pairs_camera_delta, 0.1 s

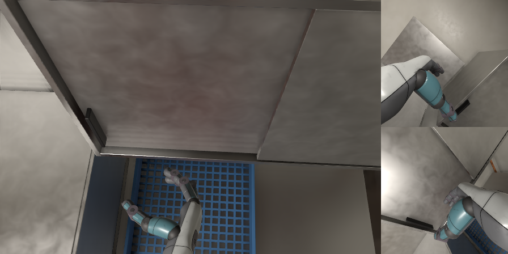R -81 135 785, -68 -48 55, 73 -49 48, 90, tips 21 2 153, 30 112 155, 6 113 154. L -448 76 740, 84 -39 36, 49 85 -21, 119, tips 21 13 152, 30 -130 154, 6 -130 154. Camera 2405, -2 -44 -90

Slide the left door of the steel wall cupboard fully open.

R: position x=-34 y=-10 z=+7 rotation rx=-2.9 ry=+6.4 rz=+5.2 grip=-20 thumb thumb_x=+0 thumb_y=+12 thumb_z=+0 index index_x=+0 index_y=-11 index_z=+0 middle middle_x=+0 middle_y=-11 middle_z=+0 | L: position x=+0 y=+0 z=+0
